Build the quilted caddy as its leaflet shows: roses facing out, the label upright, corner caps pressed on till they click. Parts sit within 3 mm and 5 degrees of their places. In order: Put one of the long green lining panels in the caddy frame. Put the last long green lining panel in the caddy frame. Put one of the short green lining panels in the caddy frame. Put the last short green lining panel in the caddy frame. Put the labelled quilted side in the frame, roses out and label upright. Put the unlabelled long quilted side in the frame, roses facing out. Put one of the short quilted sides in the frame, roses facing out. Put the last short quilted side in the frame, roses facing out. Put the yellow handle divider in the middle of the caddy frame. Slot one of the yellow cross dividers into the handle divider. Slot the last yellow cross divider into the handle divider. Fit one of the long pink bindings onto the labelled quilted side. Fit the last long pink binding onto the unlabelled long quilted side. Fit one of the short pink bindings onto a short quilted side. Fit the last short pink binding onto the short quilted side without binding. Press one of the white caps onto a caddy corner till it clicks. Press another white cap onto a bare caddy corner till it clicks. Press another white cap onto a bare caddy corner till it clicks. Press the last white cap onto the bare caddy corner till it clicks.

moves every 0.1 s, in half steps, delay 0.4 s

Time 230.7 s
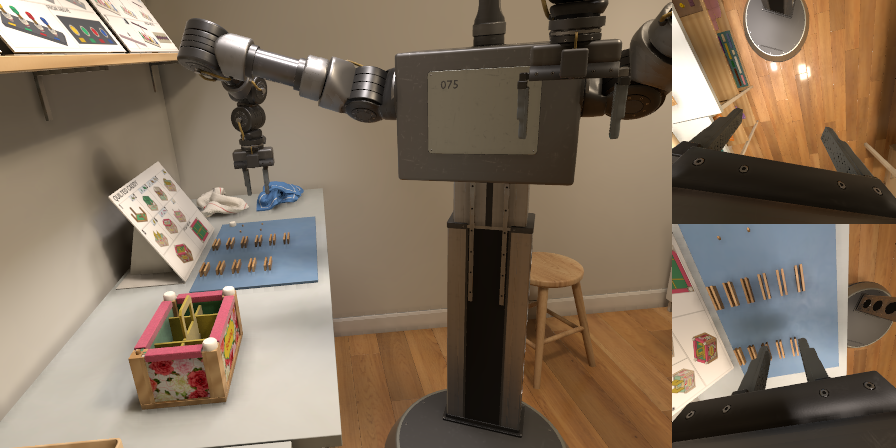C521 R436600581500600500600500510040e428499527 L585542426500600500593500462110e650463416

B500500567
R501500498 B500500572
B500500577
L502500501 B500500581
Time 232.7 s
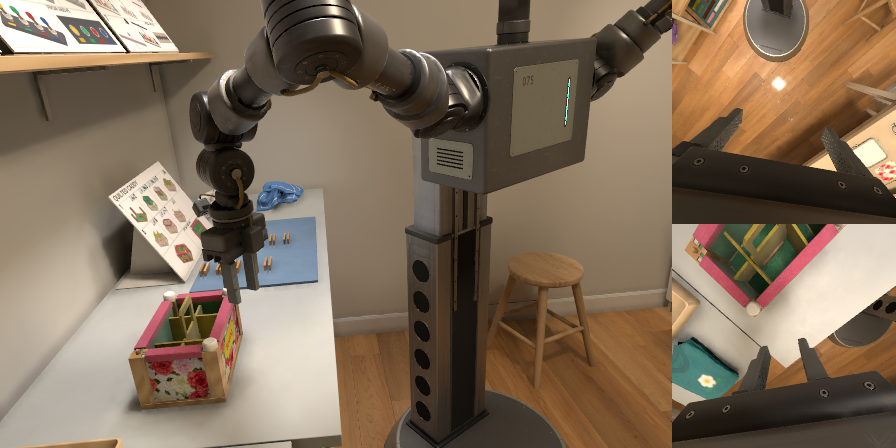C521 R459600424500600500542500591040e503498389 L669542475500600500579500561110e709463526

R499500502 B500500521
L498500499 B500500512
R496500501 B499500503
B495500491
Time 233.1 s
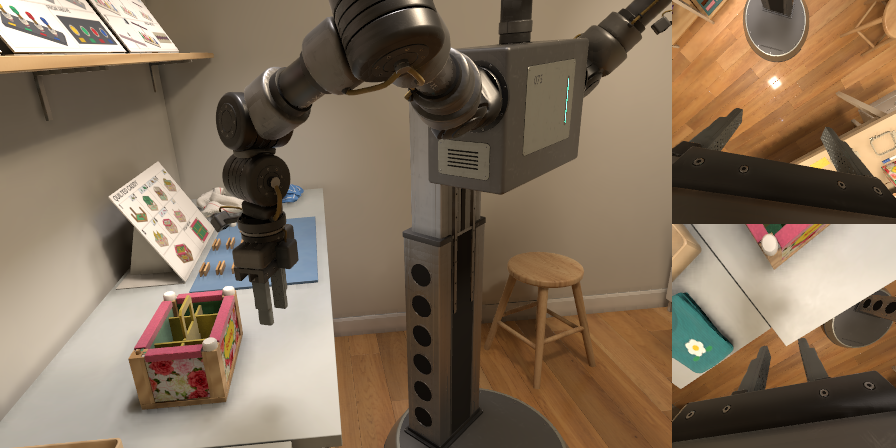C521 R473599409500600500530500595040e519498380 L674542486500600500571500571110e708463541

R498500501 B488501478
R497500503 L496498501 B480501464
B474501453
R493502506 B468502443
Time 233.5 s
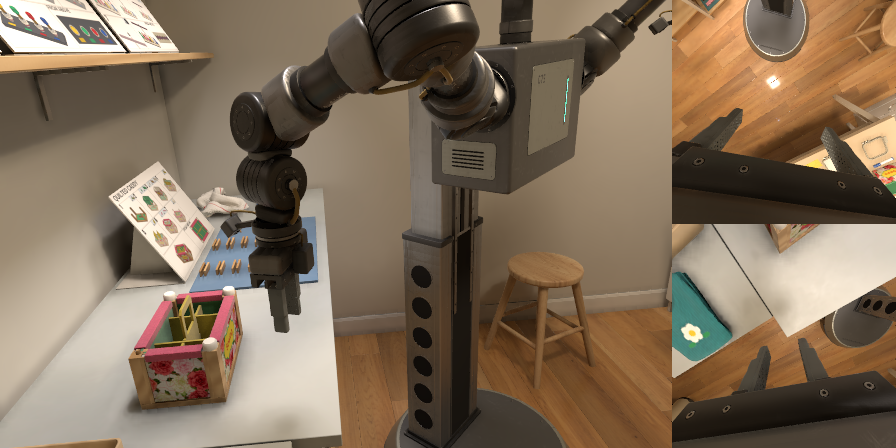C521 R476599406500600500527500596040e521499379 L675542488500600500569500573110e707463543

R497500505500502500500 L496498501 B464502433
R499500502 B459503426
B457503423
B455504420
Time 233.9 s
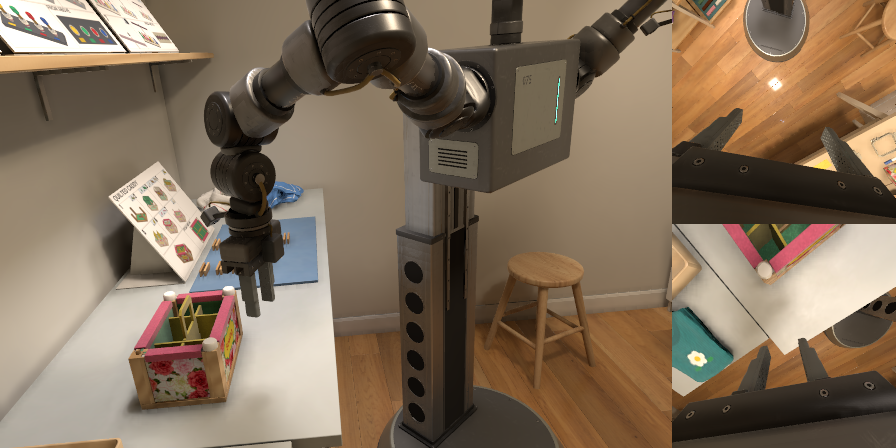C521 R457599425500600500538500593040e495499397 L664542485500600500576500565110e702463534

B455504419
R501498504 B456504421
B459503428
B461503432
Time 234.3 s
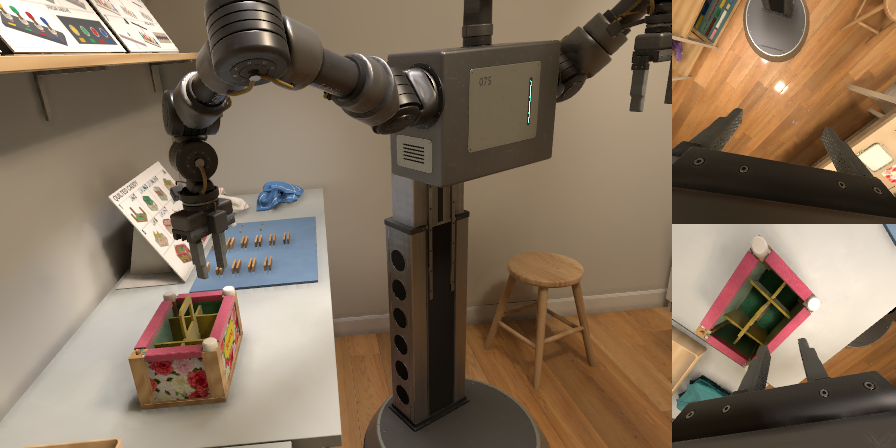C521 R432600461500600500555500584040e468499422 L646542481500600500587500550110e693463524

B467502441
R503498497 B472502450
B479501462
L503502497 B486501474
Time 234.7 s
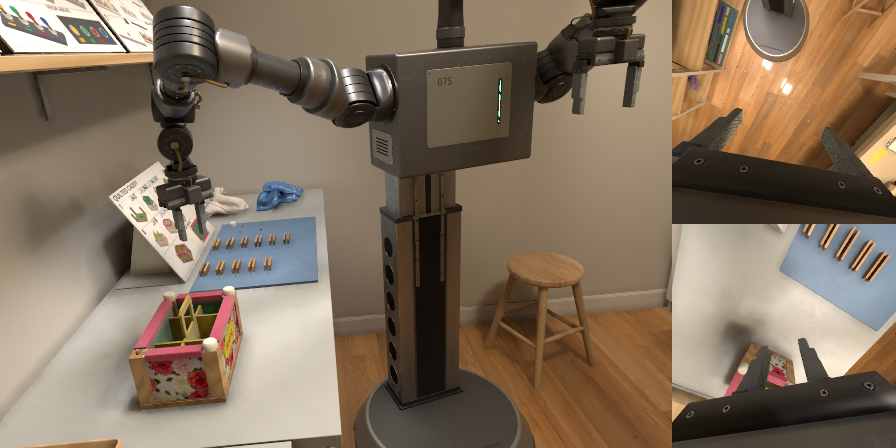C521 R408600517500600500574500567040e431499474 L621542483500600500596500526110e676463512

R502498493 L505502497 B494501488
R502498491500498500500
hold
R501500498
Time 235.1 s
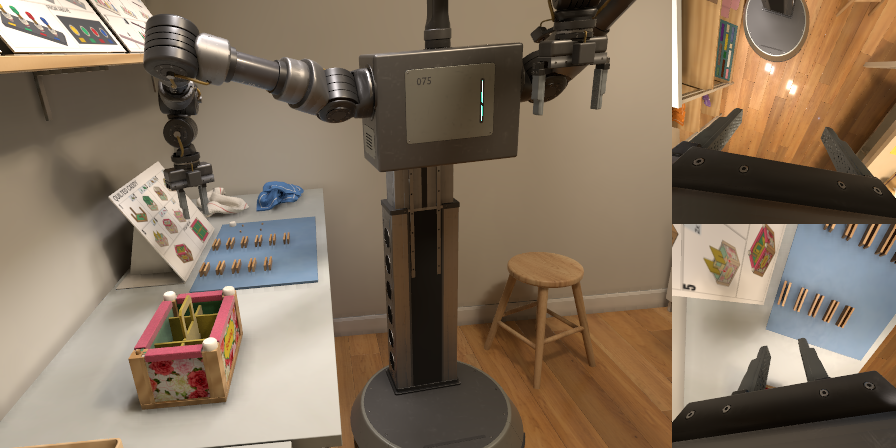C521 R403600546500600500582500558040e422499496 L609541486500600500599500514110e669463508

hold
hold
hold
L502500499
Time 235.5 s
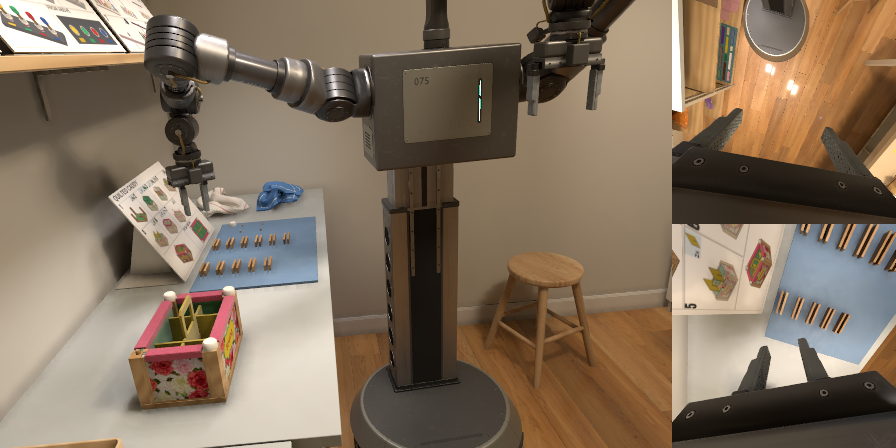C521 R402599549500600500582500557040e420499500 L609542486500600500599500512110e668463508

hold
hold
hold
B500500500
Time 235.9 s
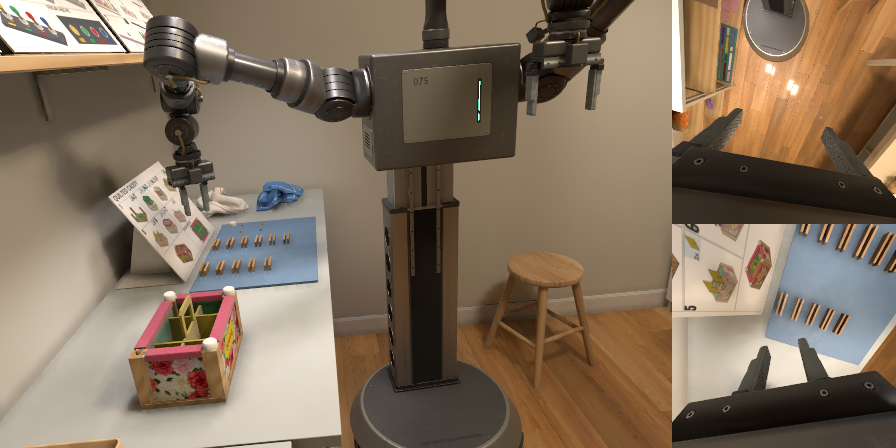C521 R402600550500600500582500557040e420499500 L608542486500600500599500512110e668463508

B507500500
B521500500
B535500498
B538499493
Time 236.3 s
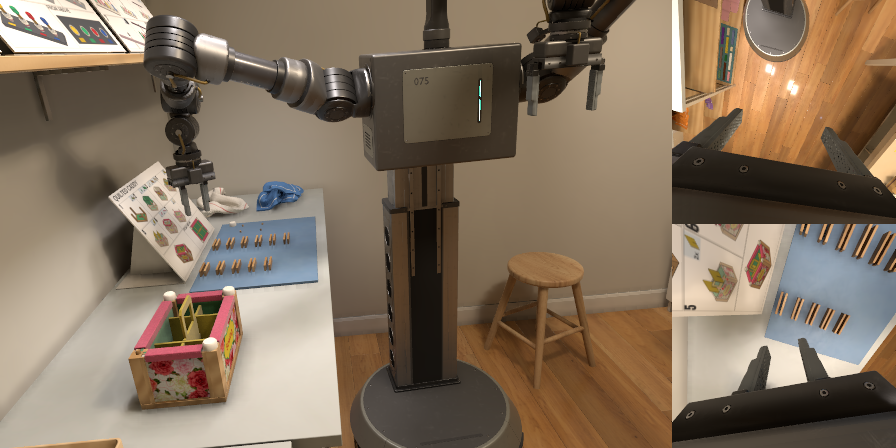C521 R402600550500600500582500557040e420499500 L608542486500600500599500512110e668463508

B531499493
B516499494
B502499486
B493500471
